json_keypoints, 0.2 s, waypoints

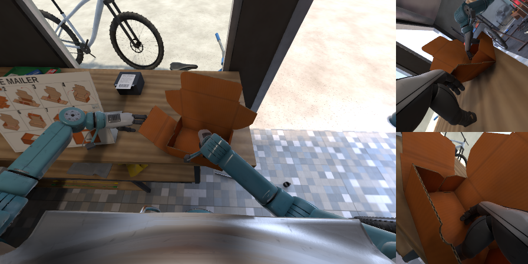R 413 -14 17, 0 1 -100, 99 13 0, 73, tips 15 3 124, 21 91 126, 4 90 125. L 481 263 64, 33 -28 -90, -22 90 -37, 56, tips 15 -11 125, 21 -83 125, 4 -83 125. Base. Head 1 57. Camera 121 1 594, 54 1 -84, 2 -100 0
{"right": {"points": [412.8, -15.1, 136.9, 367.0, -20.4, 16.8, 459.0, -8.5, 17.0], "thumb": [15.1, 2.7, 124.4], "index": [21.1, 90.5, 125.8], "middle": [3.7, 90.5, 124.7]}, "left": {"points": [441.1, 297.5, 171.5, 472.8, 297.8, 49.6, 489.7, 228.8, 77.7], "thumb": [15.2, -11.2, 124.7], "index": [21.4, -82.7, 125.1], "middle": [3.7, -82.5, 124.8]}, "base": [0.0, 0.0, 0.000], "head": [0.025, 1.001]}

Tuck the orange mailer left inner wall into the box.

{"right": {"points": [414.4, -14.8, 126.5, 363.4, -21.2, 8.4, 455.8, -8.5, 4.7], "thumb": [15.2, 2.5, 124.4], "index": [20.9, 90.6, 125.1], "middle": [5.7, 91.6, 126.7]}, "left": {"points": [452.9, 275.5, 212.2, 484.7, 268.8, 90.6, 479.3, 197.9, 116.7], "thumb": [15.7, -11.3, 124.3], "index": [21.4, -82.9, 125.1], "middle": [3.7, -82.4, 124.8]}, "base": [0.3, 0.3, 0.000]}
